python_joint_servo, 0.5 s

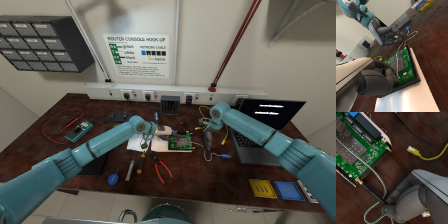R joints 60 30 -67 76 64 -92 40, 446 -195 770, -73 -2 -69, 69 0 -73, 0, tips 16 34 124, 17 53 126, 7 45 63. L joints 44 26 -58 88 63 -47 -28, 482 28 765, 5 -14 -99, -36 92 -15, 0, tips 33 -78 95, 29 -109 121, 5 -40 64. Torso joints 287. Base. Head 3 47. Camera 156 5 1343, 68 4 -73, 6 -100 0
right.servo_j([1.043, 0.528, -1.167, 1.332, 1.115, -1.597, 0.698])
right.gripper.move(0.000)
right.move_thumb(0.016, 0.034, 0.124)
right.move_index(0.017, 0.053, 0.126)
right.move_middle(0.007, 0.045, 0.063)
left.servo_j([0.768, 0.454, -1.010, 1.538, 1.105, -0.826, -0.496])
left.gripper.move(0.000)
left.move_thumb(0.033, -0.078, 0.095)
left.move_index(0.029, -0.109, 0.121)
left.move_middle(0.005, -0.040, 0.064)
torso.move(0.287)
base.move(0.000, 0.000, 0.000)
head.move(0.060, 0.815)

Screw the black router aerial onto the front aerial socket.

right.servo_j([0.753, 0.846, -1.208, 2.037, 0.300, -1.241, 1.208])
right.gripper.move(0.003)
right.move_thumb(0.016, 0.033, 0.124)
right.move_index(0.016, 0.056, 0.125)
right.move_middle(0.007, 0.044, 0.063)
left.servo_j([0.771, 0.451, -1.015, 1.532, 1.097, -0.833, -0.490])
left.move_thumb(0.033, -0.078, 0.094)
left.move_index(0.029, -0.108, 0.123)
head.move(0.058, 0.815)
